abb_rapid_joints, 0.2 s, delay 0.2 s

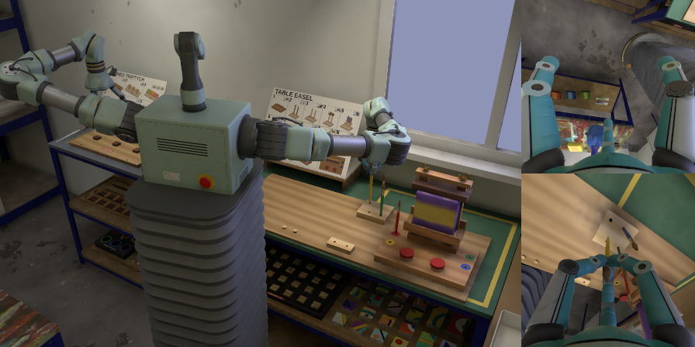R joints 65 60 -66 85 -139 111 -90, 505 -443 200, 0 -1 -100, -23 -97 1, 3, tips 0 -11 146, 8 4 146, -8 4 146. L joints 38 113 -19 126 -102 117 -75, 243 460 441, 0 0 -100, 48 -88 0, 142, tips 0 82 147, 71 -41 147, -71 -41 147. Torso joints 469. Base. Camera -1136 -600 1131, 81 29 -50, 32 -95 -3
T_ROB_R: MoveAbsJ [65.5,60.1,-66.4,85.3,-138.9,110.7,-89.8], vmax, fine, tool0;
T_ROB_R: g_MoveTo 3.3;
T_ROB_R: Set_thumb [0.0,-11.2,145.9];
T_ROB_R: Set_index [7.8,4.2,146.1];
T_ROB_R: Set_middle [-7.9,4.4,146.2];
T_ROB_L: MoveAbsJ [38.1,113.1,-19.2,125.9,-102.2,117.3,-75.1], vmax, fine, tool0;
T_ROB_L: g_MoveTo 142.1;
T_ROB_L: Set_thumb [0.0,82.0,146.6];
T_ROB_L: Set_index [71.1,-41.0,146.5];
T_ROB_L: Set_middle [-71.1,-41.0,146.6];
Set_torso [468.7];
Set_base [0.0,0.0,0.0];

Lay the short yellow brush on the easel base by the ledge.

T_ROB_R: MoveAbsJ [57.8,76.7,-64.4,107.0,-135.0,107.0,-80.9], vmax, fine, tool0;
T_ROB_R: g_MoveTo 0.0;
T_ROB_R: Set_thumb [0.0,-1.7,141.2];
T_ROB_R: Set_index [-4.4,-3.5,138.1];
T_ROB_R: Set_middle [4.7,-2.3,138.3];
T_ROB_L: MoveAbsJ [37.8,113.1,-19.0,125.8,-102.3,117.4,-75.0], vmax, fine, tool0;
